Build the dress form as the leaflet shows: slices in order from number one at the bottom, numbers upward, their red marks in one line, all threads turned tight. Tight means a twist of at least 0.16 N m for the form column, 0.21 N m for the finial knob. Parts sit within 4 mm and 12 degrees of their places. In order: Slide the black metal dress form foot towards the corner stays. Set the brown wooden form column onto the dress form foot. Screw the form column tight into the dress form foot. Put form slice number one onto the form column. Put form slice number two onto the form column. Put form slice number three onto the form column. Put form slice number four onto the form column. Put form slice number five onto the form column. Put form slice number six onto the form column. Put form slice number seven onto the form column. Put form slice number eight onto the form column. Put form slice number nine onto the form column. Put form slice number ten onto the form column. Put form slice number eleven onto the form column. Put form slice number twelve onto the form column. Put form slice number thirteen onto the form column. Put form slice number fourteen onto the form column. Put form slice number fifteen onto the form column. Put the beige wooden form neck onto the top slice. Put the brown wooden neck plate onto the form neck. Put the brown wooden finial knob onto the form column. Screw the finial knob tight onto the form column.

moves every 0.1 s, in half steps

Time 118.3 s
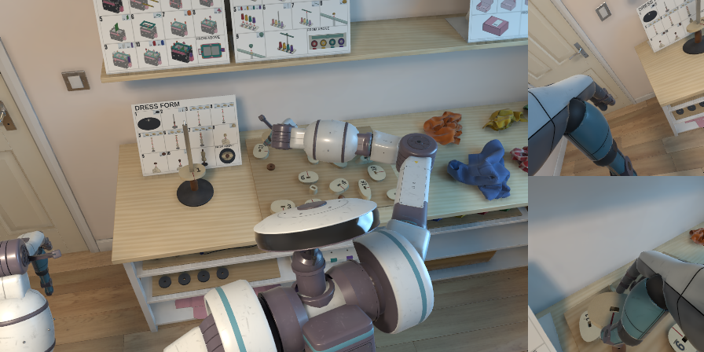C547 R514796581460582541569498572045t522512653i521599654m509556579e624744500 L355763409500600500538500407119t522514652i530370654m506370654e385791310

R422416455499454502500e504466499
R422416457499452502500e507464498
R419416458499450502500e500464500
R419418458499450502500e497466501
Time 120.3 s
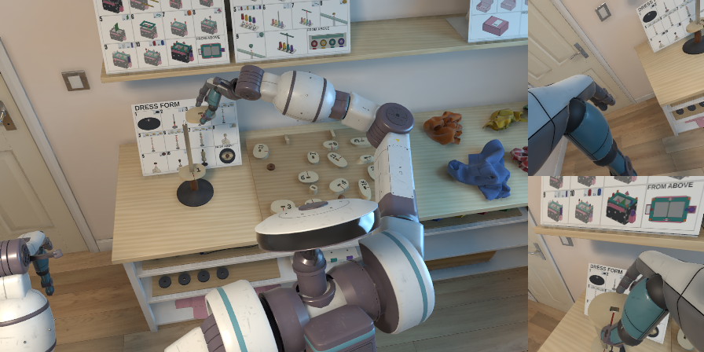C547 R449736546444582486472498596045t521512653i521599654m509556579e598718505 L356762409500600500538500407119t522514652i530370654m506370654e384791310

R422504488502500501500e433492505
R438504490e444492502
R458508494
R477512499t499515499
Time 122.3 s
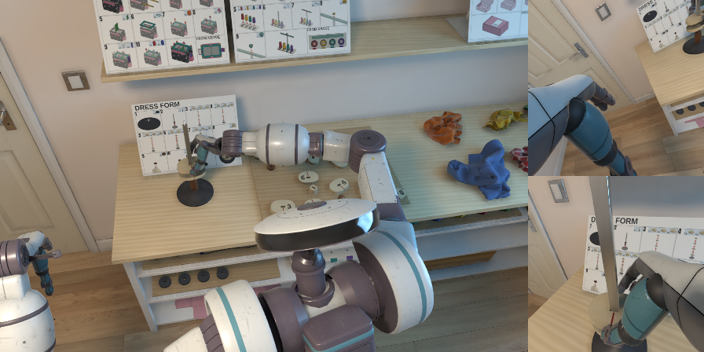C547 R434798544444582486472497596045t521512653i521599654m509556579e587747507 L355763409500600500538500407119t522514652i530370654m506370654e384791310

R501548498
R501522498
hold
hold
hold
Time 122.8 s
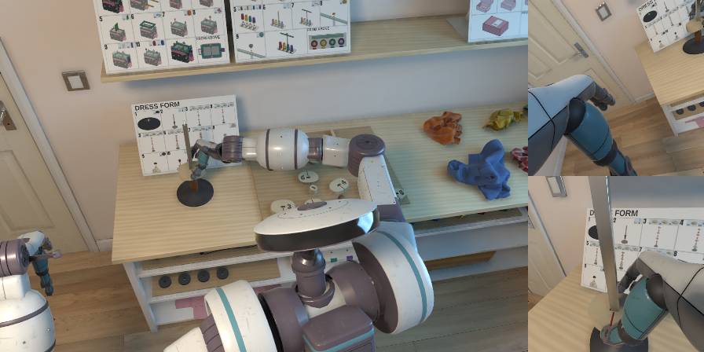C547 R434802544444582486472497596045t522513653i521600654m509556579e587751507 L355763409500600500538500407119t522514652i530370654m506370654e384791310

R500504500500498500500t500511499i502488499
Rt500504500i501496500
R500502500500500500500t500499500i500501500
R502496501
R521476505t499499500i499501500
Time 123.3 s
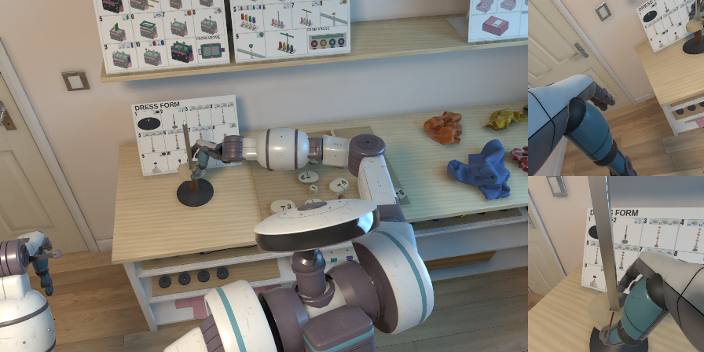C547 R434802544444582486472497596047t522512653i522601654m509556579e587751507 L355763409500600500538500407119t522514652i530370654m506370654e384791310

R548456514e544472500
R582454521500504500500t500497500i500503500m500500501e573464497
R605470521500506500500t500494500i500507500m500499506e596476490
R619494504498508499500t500491500i500510500m500498509e607494483
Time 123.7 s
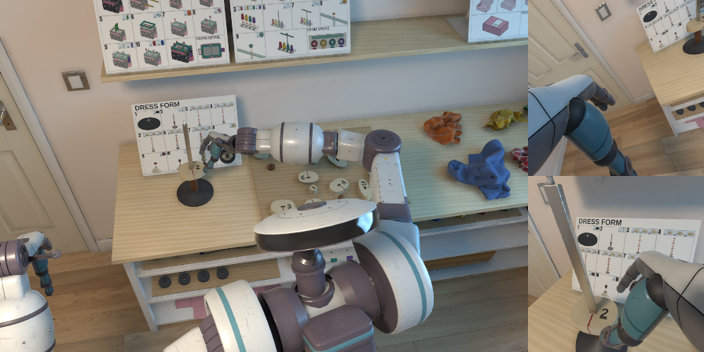C547 R449794548444582488474496597051t522509653i521605654m509555581e601746506 L355763409500600500538500407119t522514652i530370654m506370654e385791311

R621510484498508499500t500492500i501509500m500498509e614504475
R621526467498510499500t500496500m500500507e614512469
R620532456498512499500i500502500m500501505e612518462
R618538449498512499500e610518457
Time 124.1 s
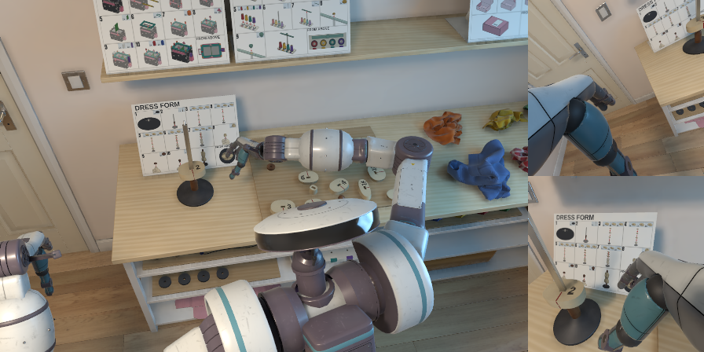C547 R475798542443582492482497598062t522502653i522614654m509554591e625748500 L355763409500600500538500407119t522514652i530370654m506370654e385791310

R618536449498512499500e605512451
R618540449497512497500e603512446
R618536451498512499500e605508438
R618538449498512499500e598506434
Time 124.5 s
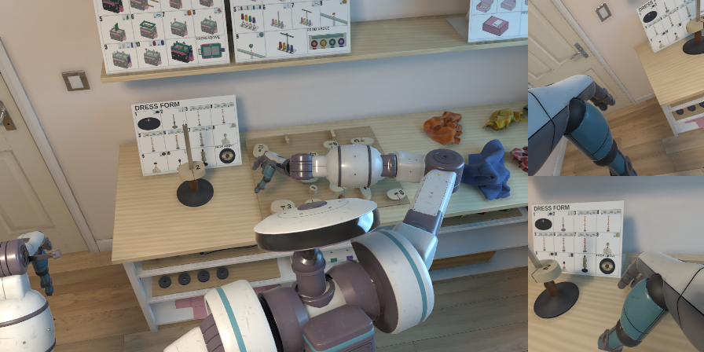C547 R497804533442582496490497599062t522502653i521614654m509554592e647751488 L355763409500600500538500407119t522514652i530370654m506370654e385791310

R618538449498510499500e596504427
R616540450499508497500e596498422
R610546455498508499500e586496421
R579556467498506499500
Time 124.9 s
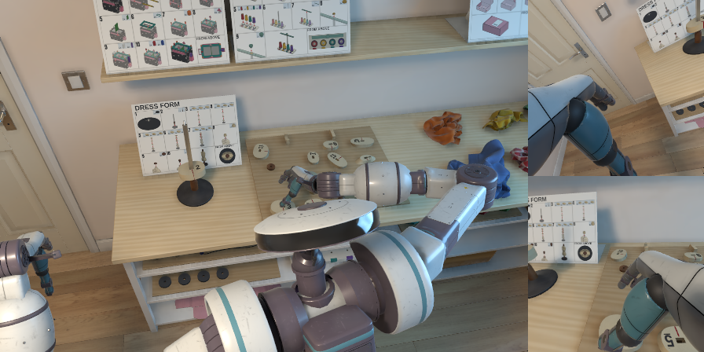C547 R524814522442582501499498600062t522502653i521614654m509554592e667751472 L355763409500600500538500407119t522514652i530370654m506370654e385791311

R544562481m500500501
R517546493
R504518499
R500502500
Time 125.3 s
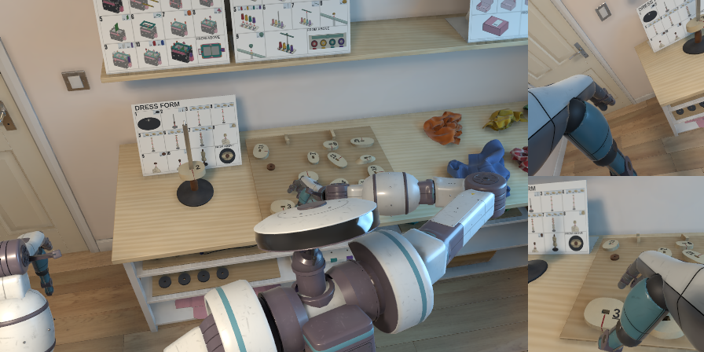C547 R530822520442582501500498600062t521502653i521614654m509554593e671753468 L355763409500600500538500407119t522514652i530370654m506370654e385791310

hold
R497502501t500502500i500498500
R484516505t500505500i500495500
R470532509498498499500t500505500i500494500
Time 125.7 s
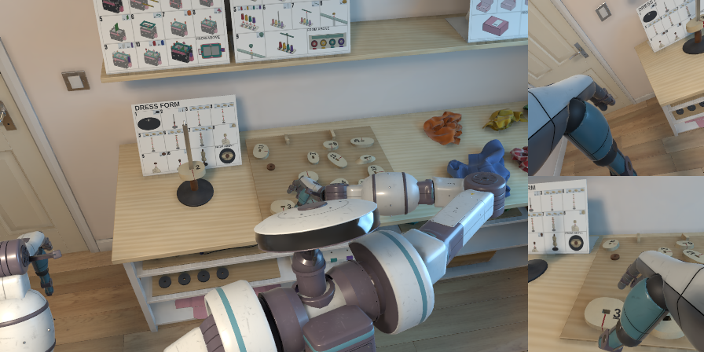C547 R529823520443582501500498600059t522503653i521612654m509554593e670753469 L355763409500600500538500407119t522514652i530370654m506370654e384791310

R470538509t500505500i500494500
R477534507t500505500i500494500
R486524504t500505500i500494500e485510514
R496514501t500505500i500495500e489502509
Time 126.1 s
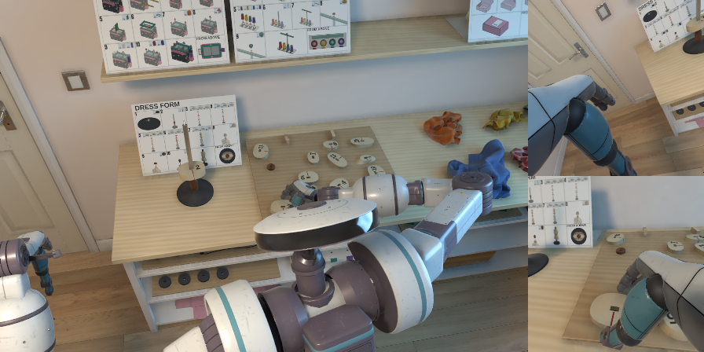C547 R523830521443582500499499600049t522510653i521604654m509554593e665757473 L355763409500600500538500407119t522514652i530370654m506370654e384791310

R500506500t500504500i500495500
R500502500t500504500i500495500
Rt500504500i500495500
Rt499501500i500499500
Rt500506500i501495500m500500498
Rt501511499i502489499m500499496
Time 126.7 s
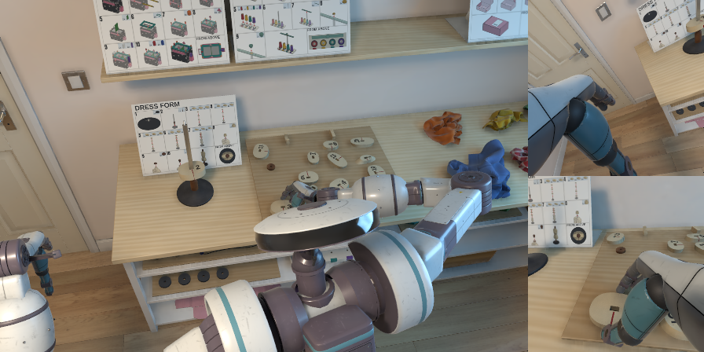C547 R523831521443582500499499600043t521513653i521599655m509554593e664757474 L355763409500600500538500407119t522514652i530370654m506370654e384791310

Rt501515499i502486499
Rm500500496
Rt500515499i501484499m500500496
Ri501485498m500500496
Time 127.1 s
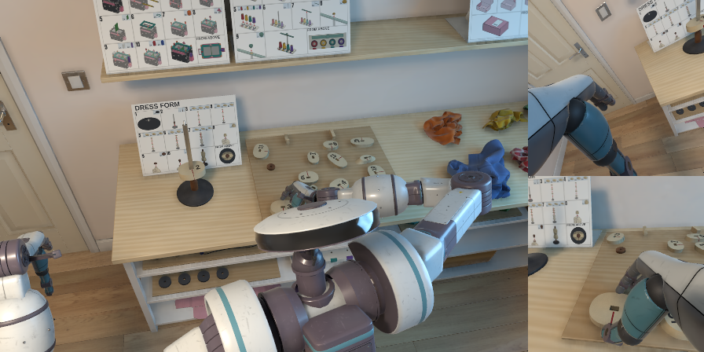C547 R523831521443582500499499600041t522515653i522598655m509554588e664757474 L355763409500600500538500407119t522514652i530370654m506370654e384791310

R500494500t501515499m500500496
R500466500m500500496
R495430503
R483406507500498500500m500500496
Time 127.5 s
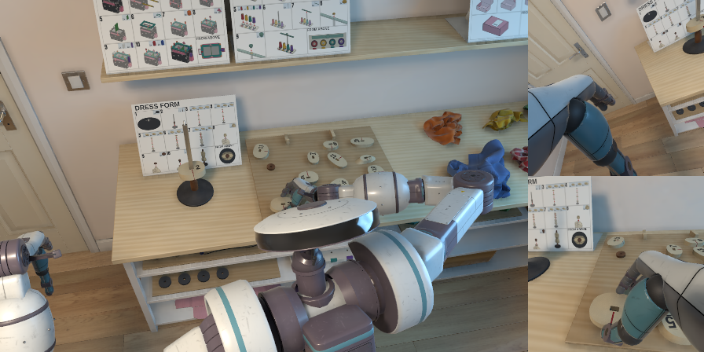C547 R523827522443582500499499600041t522515653i521598654m509554583e665755473 L355763409500600500538500407119t522514652i530370654m506370654e384791310

R464398513500494500500e484460522
R444400523500492500500
R427404528500492500500m500502498
R420408530500492500500
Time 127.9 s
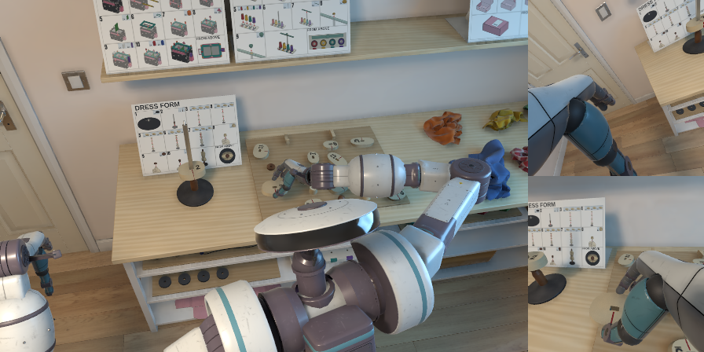C547 R515806525443582498495499600041t522515653i521597654m509554580e659748480 L355763409500600500538500407119t522514652i530370654m506370654e384791310

R418406529500492500500e436466552
R420404530500490500500e430458550
R420404530500490500500e432458547
R422408531500490500500e431462542
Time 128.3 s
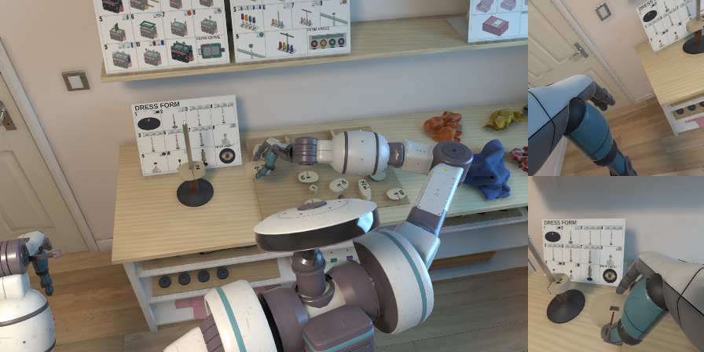C547 R496784531443582493487499599042t522515653i521598654m509556578e645741491 L355763409500600500538500407119t522514652i530370654m506370654e384791310

R421406533502490501500e428460539
R420406532502490501500e427460536
R420406530502490501500e423458533
R420406530500492500500e425458529
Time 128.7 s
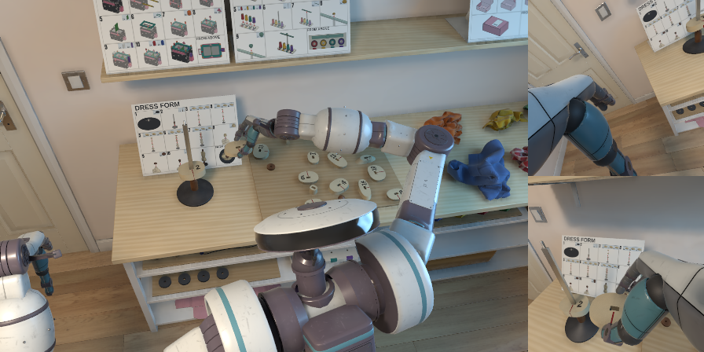C547 R479764538444582489480499598042t522515653i521597654m509556578e629732498 L355763409500600500538500407119t522514652i530370654m506370654e384791310

R420404530500492500500e420452526
R420408530502492501500e421456522
R423408529502494501500e418458519
R434424526502496501500e428466514
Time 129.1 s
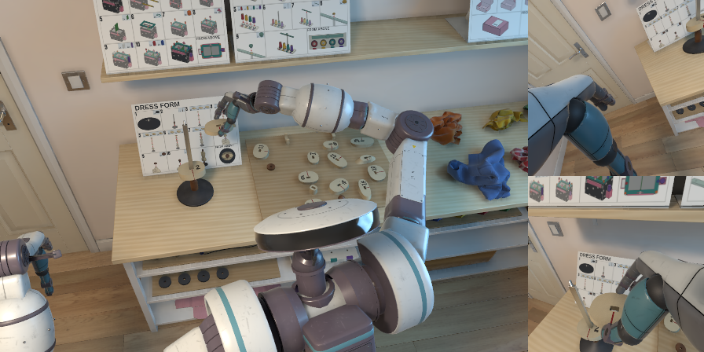C547 R462745544445582486474499596042t522515653i521597654m509556578e612723503 L355763409500600500538500407119t522514652i530370654m506370654e384791310

R447432520501498503500e442470510
R471464511e467486504
Re489492501
hold
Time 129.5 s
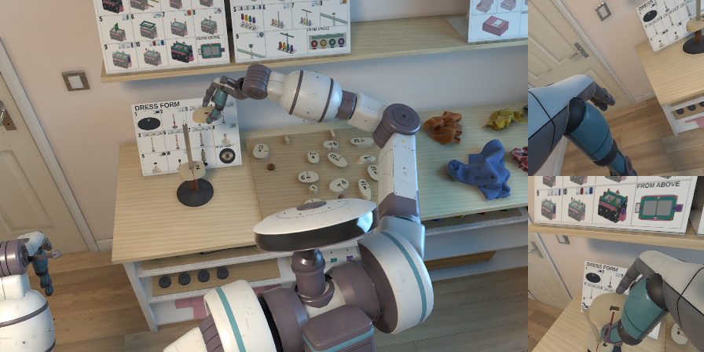C547 R455736546445582485473499596042t522515653i521597654m509556578e603718505 L355763409500600500538500407119t522514652i530370654m506370654e385791310

hold
R470502496
R437500492502498501500
R417502489
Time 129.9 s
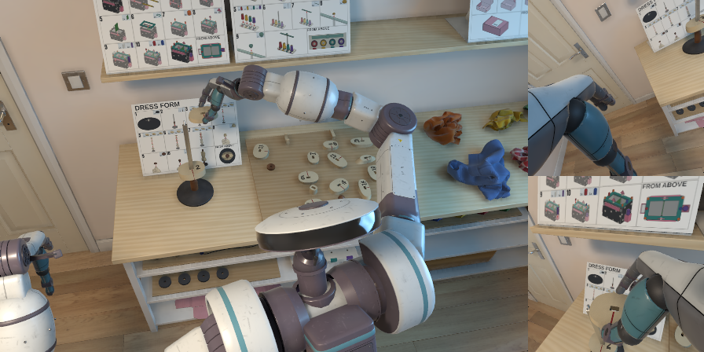C547 R449736546444582485472498596042t522515653i521597654m509556578e598718505 L356762409500600500538500407119t522514652i530370654m506370654e385791310

R421504490e430496506
R437506492e444496504
R458506494501500503500e461498502
R478512497e483502501
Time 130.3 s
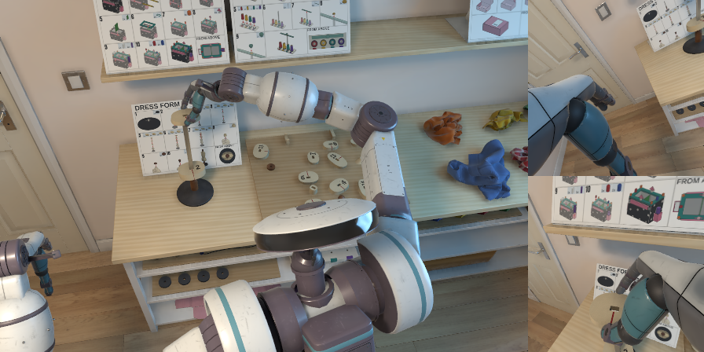C547 R436737544445582485472498596042t522515653i521597654m509556578e586718506 L355763409500600500538500407119t522514652i530370654m506370654e384791310

R491520497
R498528499
R500530500
R500530500
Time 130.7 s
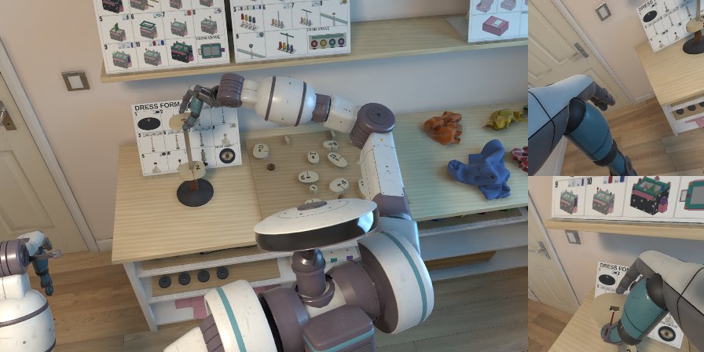C547 R434742544444582486472497596042t522515653i521597654m509556578e586720507 L355763409500600500538500407119t522514652i530370654m506370654e385791311

R500532500
R502554501
R500580500e505534504
R500606500e507548504
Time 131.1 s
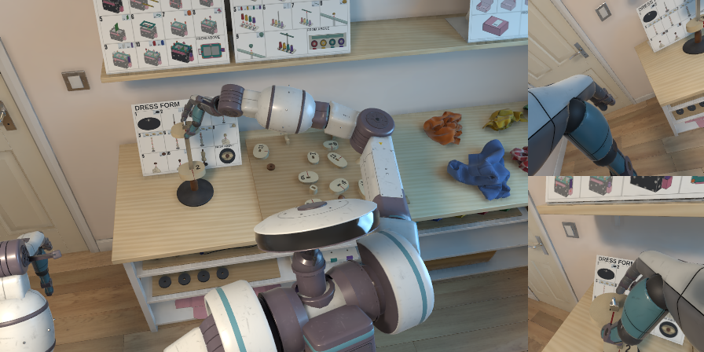C547 R434754544444582486472498596042t522515653i521597654m509556578e586726507 L355763409500600500538500407119t522514652i530370654m506370654e385791310

R500614500e505556504
R501626498e503564503
R498620499e502562501
R501626498e498564499
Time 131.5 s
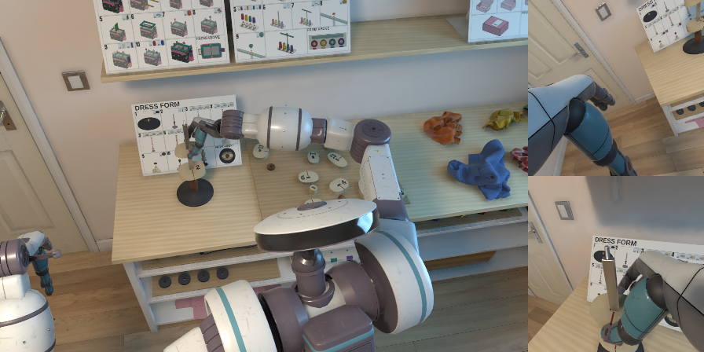C547 R434779544444582486472498596042t522515653i521597654m509556578e587738508 L355763409500600500538500407119t522514652i530370654m506370654e384791311

R501616498e499562497
R501590498
R500554500
R500520500500500500500
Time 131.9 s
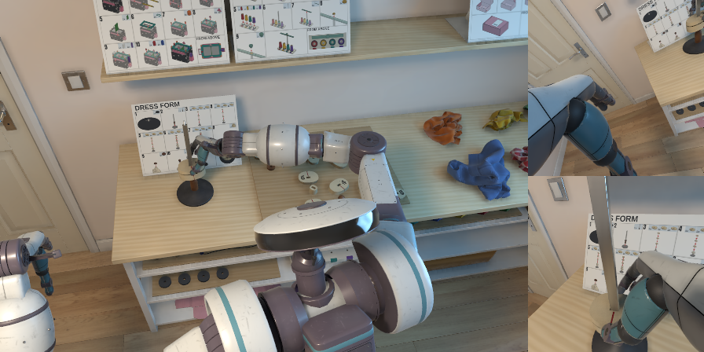C547 R434797544444581485472498596042t522515653i521598654m509556578e587749507 L355763409500600500538500407119t522514652i530370654m506370654e384791311

hold
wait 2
R498504499t499511499i501489499
Rt500504500i501496500
Rt500499500i500501500
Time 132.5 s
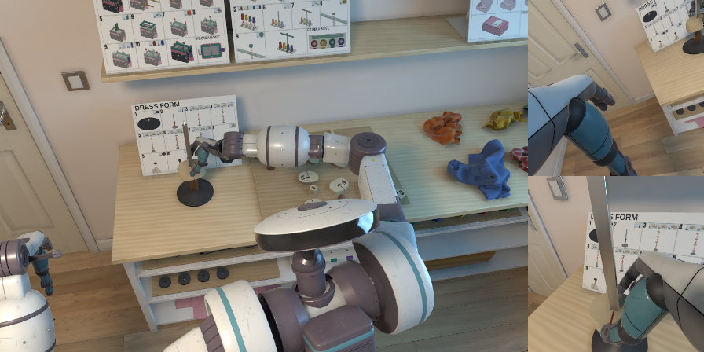C547 R434798544444581485472498596042t522515653i521598654m509556578e587749507 L355763409500600500538500407119t522514652i530370654m506370654e384791311

R504498501
R521478507t500499500
R546456513t500499500i500501500e544470500
R577454522500498500500t500497500i500503500m500500501e571466496
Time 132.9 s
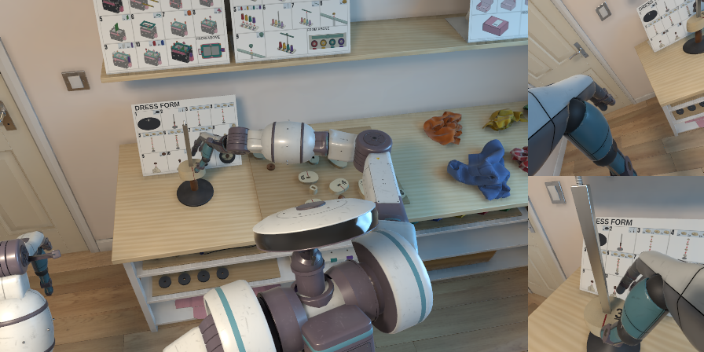C547 R441792546444582486472497596045t522513653i521600654m509556578e591746507 L355763409500600500538500407119t522514652i530370654m506370654e384791311

R601468526500494500500t499494500i500507500m500499506e592474491
R618488525500492500500t499492500i500510500m500499507e607486483
R624502521500492500500m500500507e616494476
R625514512500492500500m500500507e616498469
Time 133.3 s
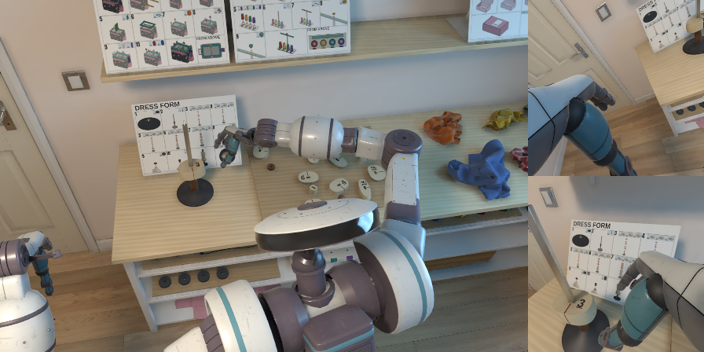C547 R465790550445582484467497594057t521505653i521610654m509555586e613743504 L355763409500600500538500407119t522514652i530370654m506370654e385791311

R626522507498490499500t500499500m500500507e609500465
R627524505498490499500m500499505e609500459
R627526505498490499500e606500454
R628528503498488499500e601500450
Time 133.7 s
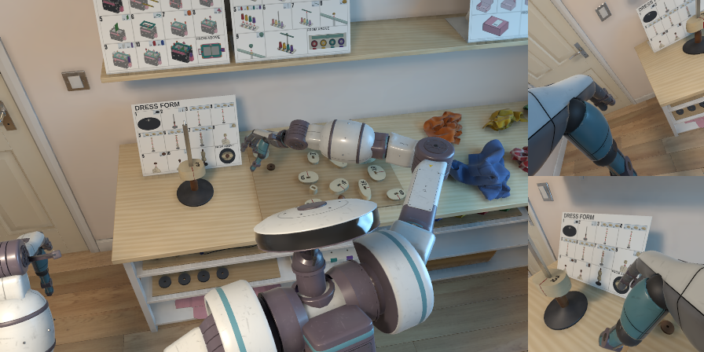C547 R492796551446582480461497592058t521505653i521611654m509554592e636743495 L355763409500600500538500407119t522514652i530370654m506370654e385791311

R627526505500488500500m500500501e596500446
R629526505500488500500e588500445
R629528505498488499500
R627526505498488499500
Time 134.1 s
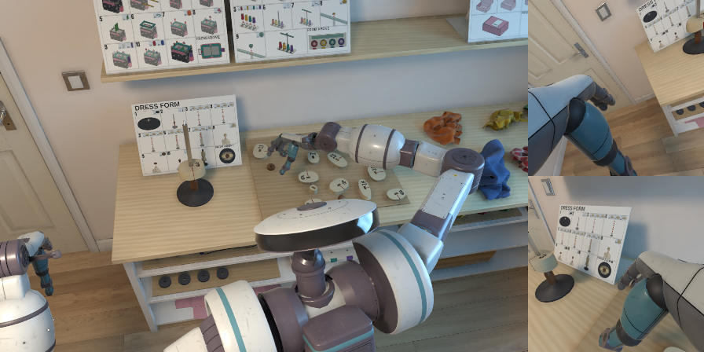C547 R515800551448582477454496589058t521505653i521611654m509554593e655743484 L355763409500600500538500407119t522514652i530370654m506370654e384791311

R626524507500488500500
R626526507500488500500
R627526505500488500500e557506443
R627526505498490499500e552498446
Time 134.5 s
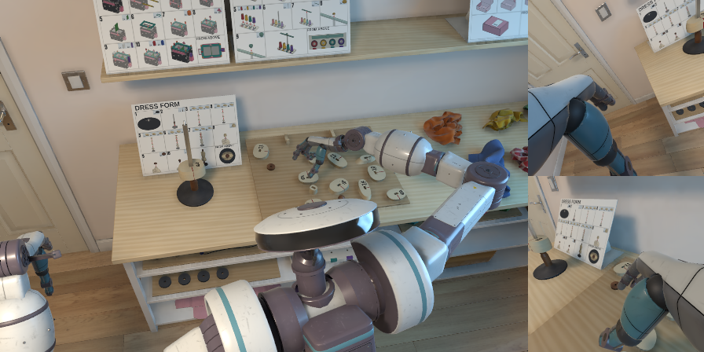C547 R545806552450582473446495584058t521505653i521611654m509554593e669746471 L355763409500600500538500407119t522514652i530370654m506370654e384791311

R627524505498490499500
R625528504498490499500
R625526504500492500500
R625528504500492500500
